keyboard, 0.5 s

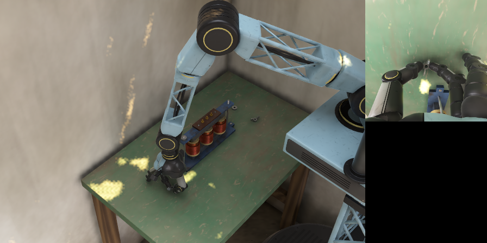R -52 1445 1123, 1 100 0, -74 1 68, 12, tips 0 -19 175, 30 95 176, 0 17 177, -30 97 176. Camera 2269, -1 70 71, 100 1 0

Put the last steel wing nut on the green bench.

> r7 z4 thumb 0 -6 1 middle 0 9 2
